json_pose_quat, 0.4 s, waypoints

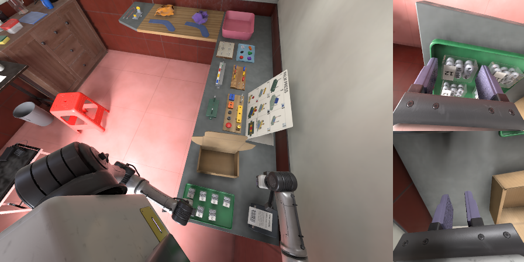R 472 -148 917, 0 0 -100, -63 78 -1, 24. L 114 20 808, 4 -6 -100, 82 57 0, 68. Base. Camera 201 45 1629, 29 31 -90, 74 -67 0
{"right": {"position": [0.472, -0.148, 0.917], "rotation": [0.001, -0.335, 0.942, -0.003], "gripper": 0.024}, "left": {"position": [0.114, 0.020, 0.808], "rotation": [0.031, 0.461, 0.887, -0.016], "gripper": 0.068}, "base": [0.000, 0.000, 0.000]}

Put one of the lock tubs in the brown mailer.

{"left": {"position": [0.114, 0.019, 0.808], "gripper": 0.050}}
